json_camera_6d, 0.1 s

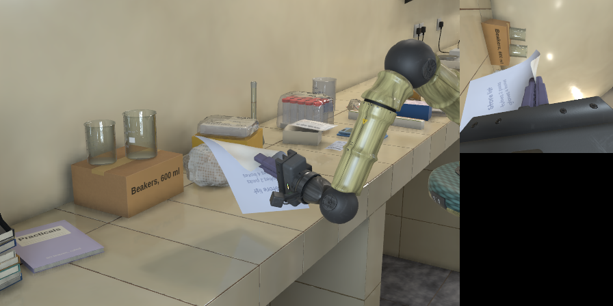R 69 17 1421, -66 -39 64, -14 -78 -61, 2. Camera 638, -1 -96 -28
{"arm": {"position": [0.069, 0.017, 1.421], "rotation": [-0.735, 0.498, -0.461, -0.141, -0.777, -0.613], "gripper": 0.002}}

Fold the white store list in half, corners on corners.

{"arm": {"position": [0.069, 0.015, 1.419], "rotation": [-0.733, 0.495, -0.467, -0.132, -0.777, -0.616], "gripper": 0.000}}
